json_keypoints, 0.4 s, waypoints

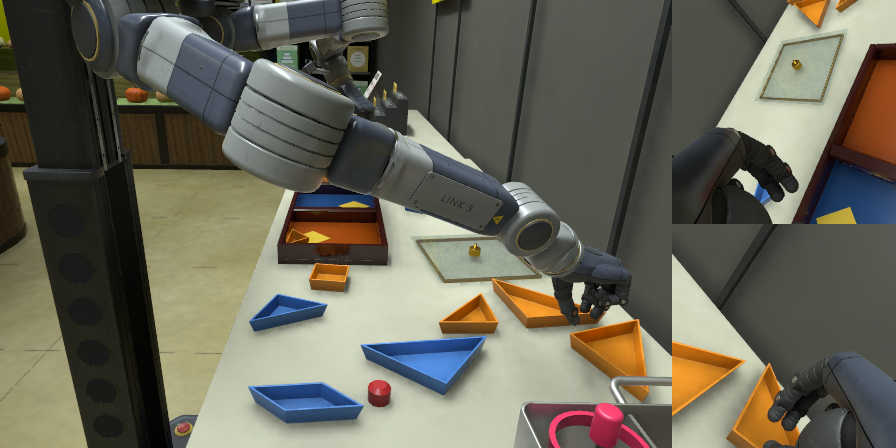R 687 -228 80, 23 10 -97, 89 38 26, 14, tips 15 32 125, 23 61 125, 6 62 125, -10 40 66, -22 39 60. L 371 397 198, -7 6 -100, -82 57 9, 25, tips 15 -27 124, 23 -66 126, 6 -67 125, -10 -40 66, -22 -39 59. Base. Camera 334 -830 445, 0 93 -36, 100 1 1
{"right": {"points": [659.2, -240.7, 196.0, 672.1, -234.7, 75.6, 702.5, -221.6, 84.4], "thumb": [15.0, 32.0, 124.8], "index": [23.3, 60.8, 125.3], "middle": [6.2, 61.7, 125.5], "ring": [-9.6, 39.9, 66.1], "little": [-21.6, 39.4, 59.9]}, "left": {"points": [379.6, 390.3, 317.9, 353.0, 409.6, 200.3, 389.4, 384.2, 196.4], "thumb": [15.0, -27.0, 124.5], "index": [23.3, -66.4, 125.9], "middle": [6.0, -66.8, 125.2], "ring": [-9.9, -40.1, 66.4], "little": [-21.5, -39.3, 59.2]}, "base": [0.0, 0.0, 0.000]}

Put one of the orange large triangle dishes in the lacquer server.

{"right": {"points": [677.9, -253.6, 179.9, 691.7, -248.9, 59.6, 722.6, -238.7, 68.3], "thumb": [15.1, 32.1, 124.8], "index": [23.3, 60.7, 125.3], "middle": [6.2, 61.6, 125.5], "ring": [-9.7, 39.9, 65.9], "little": [-21.5, 39.4, 60.0]}, "left": {"points": [379.4, 390.4, 317.9, 352.9, 409.7, 200.4, 389.3, 384.2, 196.4], "thumb": [15.2, -27.0, 124.5], "middle": [6.0, -67.0, 125.3], "ring": [-10.2, -40.2, 66.0], "little": [-21.2, -39.3, 59.5]}, "base": [0.0, 0.2, 0.000]}
